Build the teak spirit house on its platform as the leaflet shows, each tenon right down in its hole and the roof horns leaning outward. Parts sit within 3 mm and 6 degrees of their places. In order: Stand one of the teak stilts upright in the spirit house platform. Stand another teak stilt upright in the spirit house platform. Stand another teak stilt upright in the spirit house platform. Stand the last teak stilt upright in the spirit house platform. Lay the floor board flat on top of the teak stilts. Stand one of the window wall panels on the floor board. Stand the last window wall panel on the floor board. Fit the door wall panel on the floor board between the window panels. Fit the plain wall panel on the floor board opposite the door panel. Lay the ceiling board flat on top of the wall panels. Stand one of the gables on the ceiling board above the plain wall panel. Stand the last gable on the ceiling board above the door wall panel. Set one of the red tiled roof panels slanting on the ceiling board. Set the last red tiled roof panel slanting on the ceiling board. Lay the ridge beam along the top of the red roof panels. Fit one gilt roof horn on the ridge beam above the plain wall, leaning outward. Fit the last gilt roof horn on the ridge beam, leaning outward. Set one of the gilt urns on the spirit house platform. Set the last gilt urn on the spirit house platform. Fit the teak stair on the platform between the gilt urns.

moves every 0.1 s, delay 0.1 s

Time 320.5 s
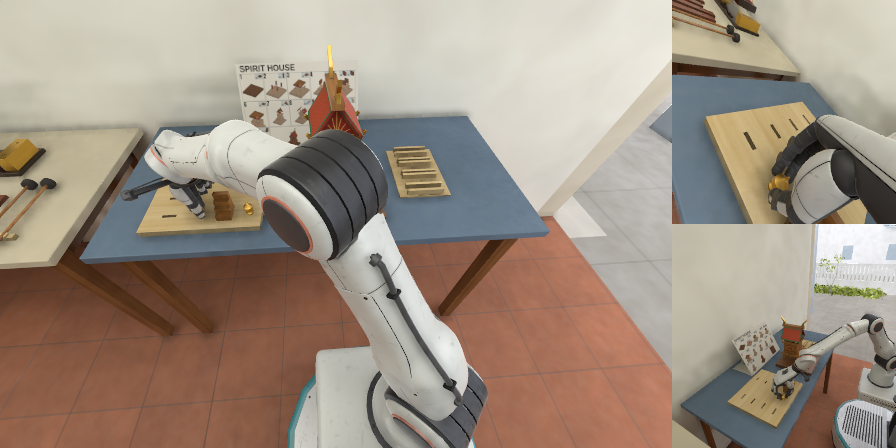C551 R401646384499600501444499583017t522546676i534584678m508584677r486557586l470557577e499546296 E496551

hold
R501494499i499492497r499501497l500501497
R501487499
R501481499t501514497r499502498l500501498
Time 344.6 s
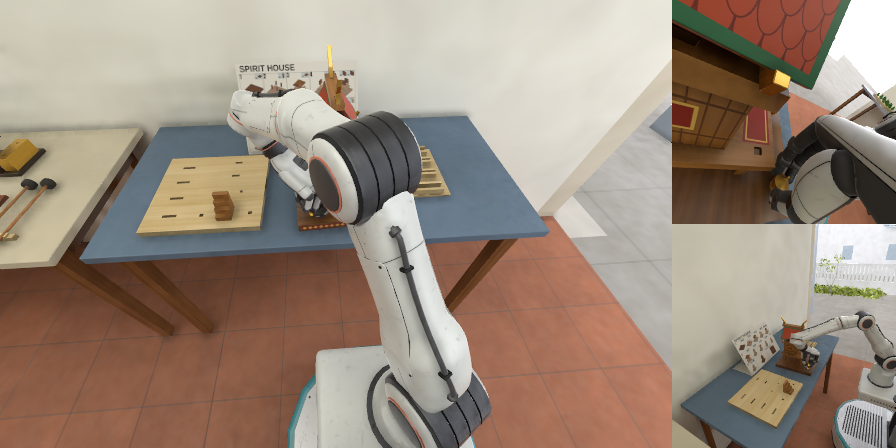C551 R486643382496600499592503461017t521546676i533583678m508584677r486561580l469559573e509548308 E496551

R501501499
R501501499499500500500
R501501499
hold
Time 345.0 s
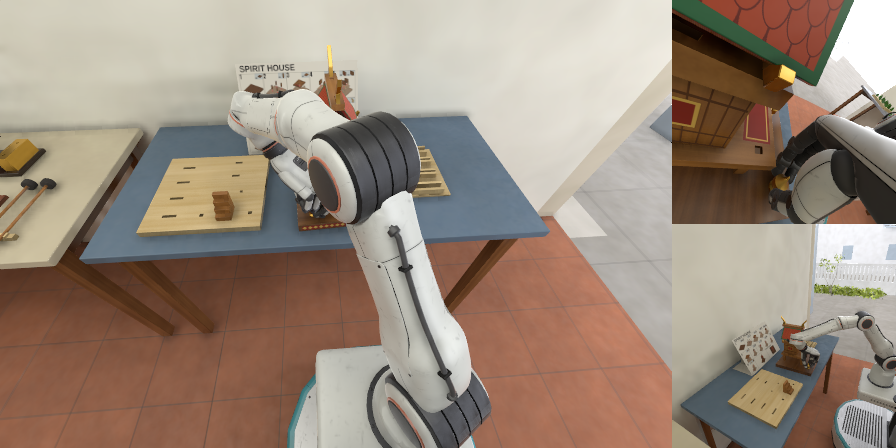C551 R486644382497600498592502461017t521546676i533583678m508584678r486561580l469559573e509548308 E496551

R502501500500499500500
R502501500
R501502499
Rt502513496
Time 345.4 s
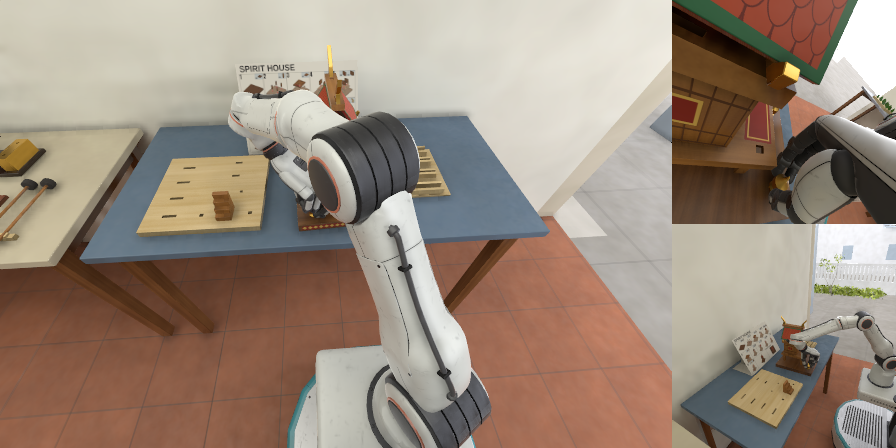C551 R486644382497600498592502462017t521546676i533583678m508584677r486561580l469559573e509548309 E496551

hold
hold
R501500499
hold
R501499499
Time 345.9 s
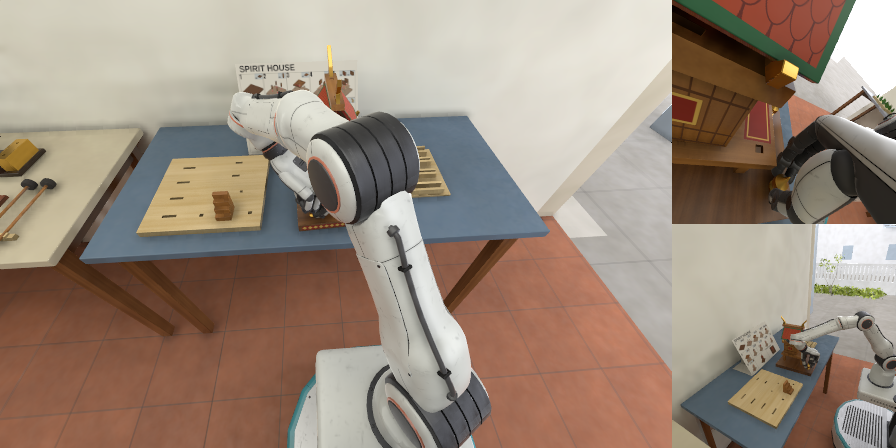C551 R486644382497600497593502462017t521546676i533583678m508584677r486561580l469559573e509548308 E496551

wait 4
Rt502510498i499495498m500495498
Rt501504499i500498499m500498499
Rt500499500i500501500m500501500
Rt500499500i500501500
Rt500499500i500502500m500502500
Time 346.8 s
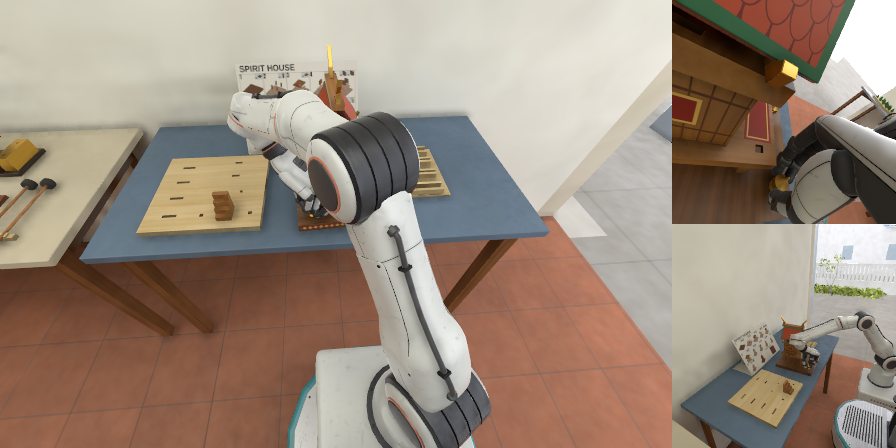C551 R486644382497600497593502462019t521544676i533584678m508585678r486561580l469559573e509548308 E496551

Rt500498500i500502500m500502500
Rt500495500i500507500m500507500r500499501l500499501
Rt500490500i500511500m500512500r500497504l500499502
Rt500493500i500510500r500499504l501497508
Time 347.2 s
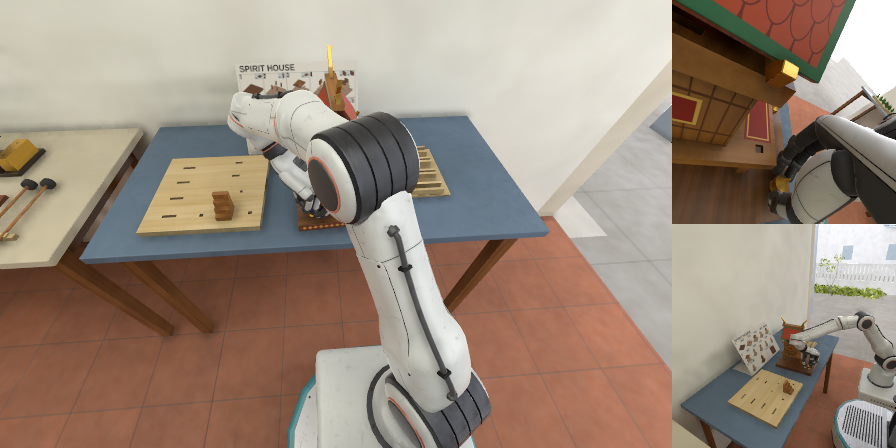C551 R486644382497600497592502462028t521540676i533589678m508590678r486560581l469558573e509548308 E496551

Rt500497500r500498509l501497506
Rm501501500l502497505
Rr500500505l501499504
Rr500500503
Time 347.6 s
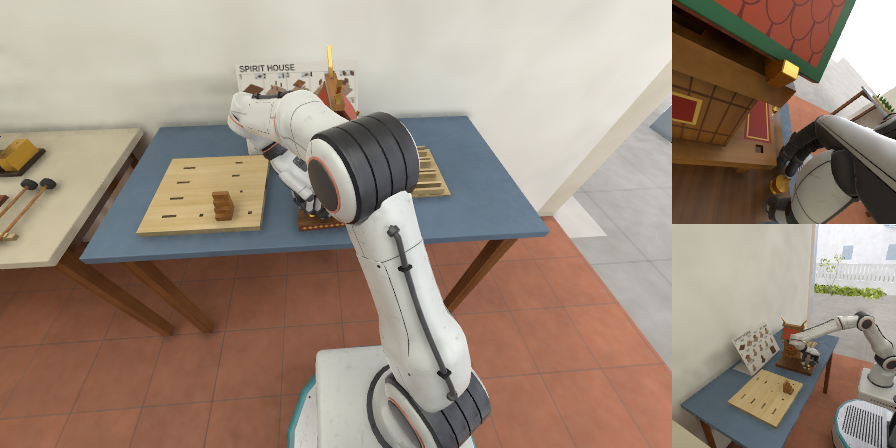C551 R486644382497600497592502462041t521535676i533597678m509598678r486558590l470555580e509548308 E496551

Rr500500503
Rl500501502
R501498500t500497500i500503500m500503500r500499502
R501489499t500491500i500509500m500509500
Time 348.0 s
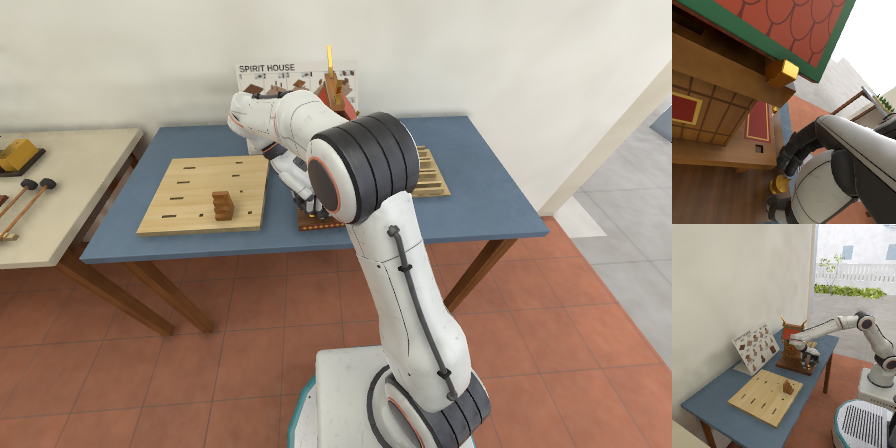C551 R486644382497600497592502462042t521535676i533598678m509598678r486558593l470555584e509548308 E496551

R501479499t500488500i500512500m500512500
R496469499501499500500
R489466499502498500500
R473475496504495499500
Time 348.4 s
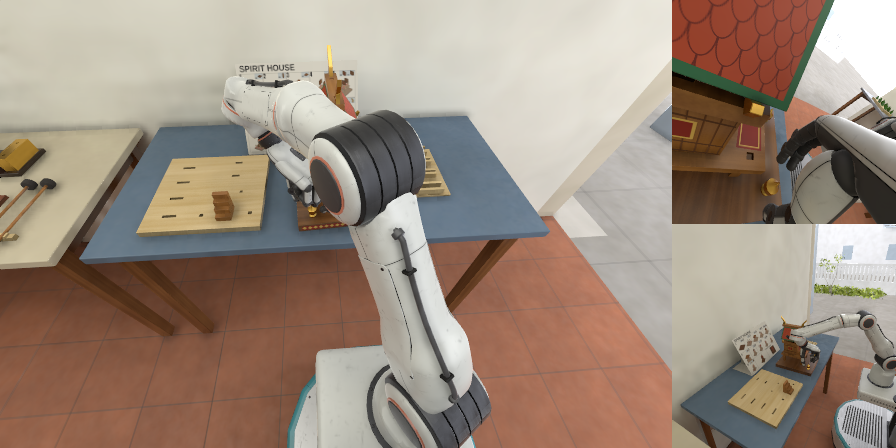C551 R482630382497600500593503464066t521523676i533610678m509610678r486557594l470556584e509546306 E496551

R458487495506492498500
R447494493509490498500
R444497493510489498500
R443497493511488498500
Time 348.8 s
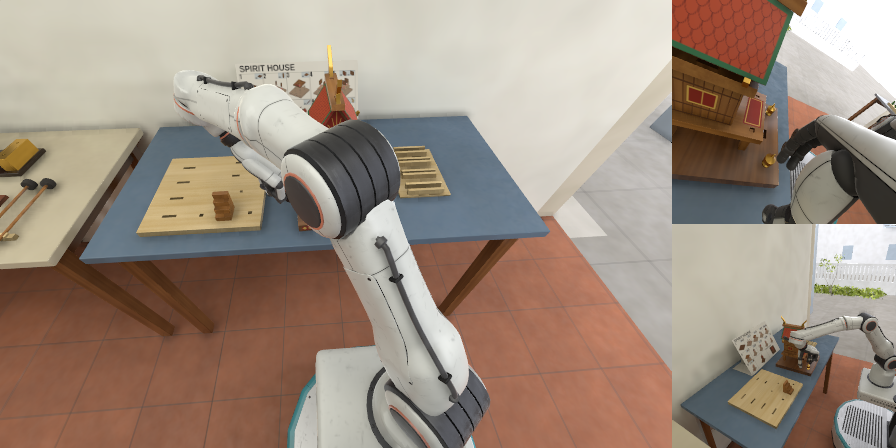C551 R459628381500599512598502479066t521523676i533610678m509610678r486557594l470556584e500549303 E496551

R441497493511487499500
R441497493511487499500
R441498494511487499500
R443499495510489500500
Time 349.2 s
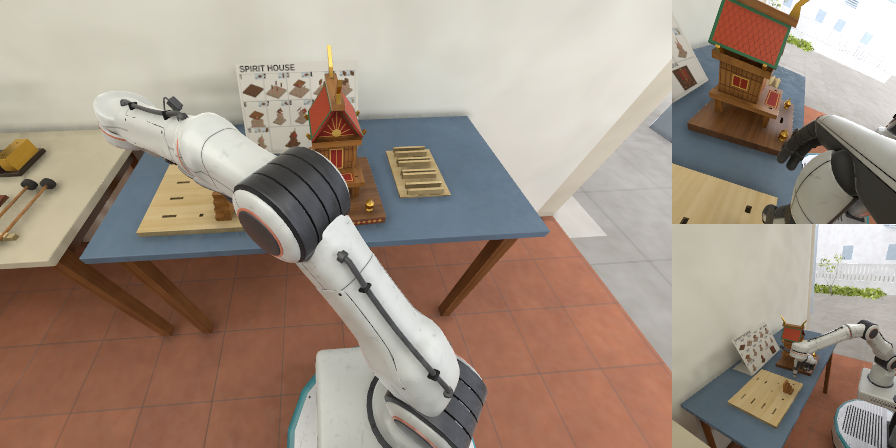C551 R434627379500596527600500498066t521523676i533610678m509610678r486557594l470556584e487556299 E496551

R447500495509490500500
R463506499506493500500
R480511502504496501500
R493509503
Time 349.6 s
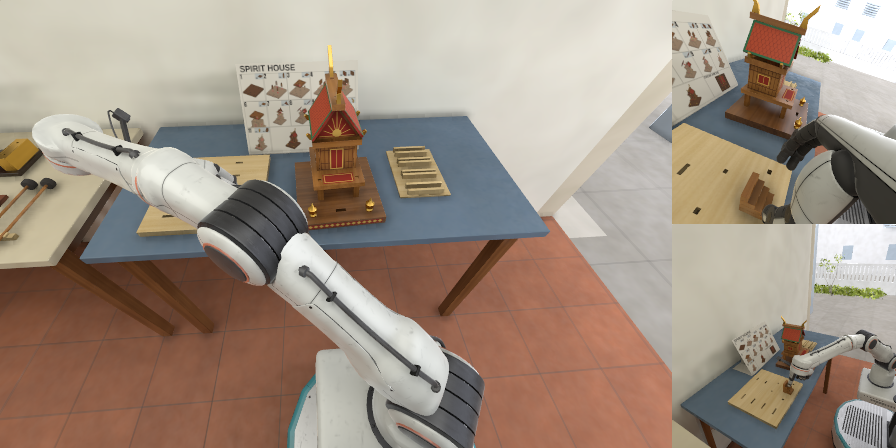C551 R420630380499594534600499506066t521523676i533610678m509610678r486557594l470556584e477565299 E496551

R499502501
R501498500500499501500
hold
R501500500
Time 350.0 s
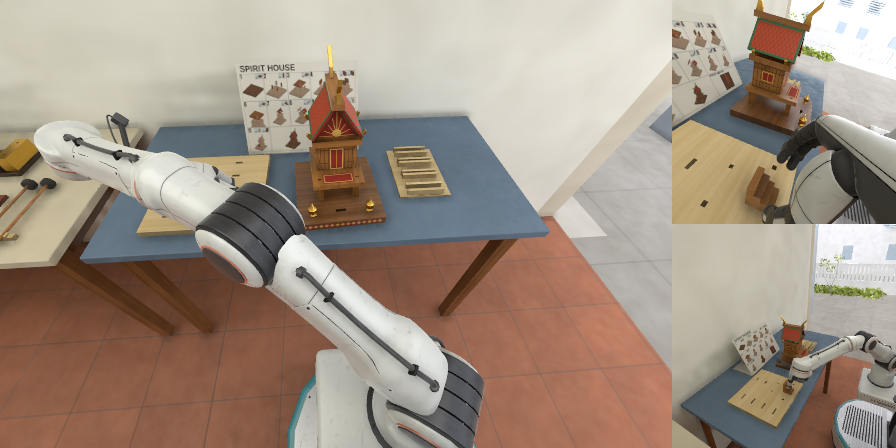C551 R420630380498594534600500507066t521523676i533610678m509610678r486557594l470556584e477565298 E496551

R501507503
R501516506501499501500
R500524509
R500527510
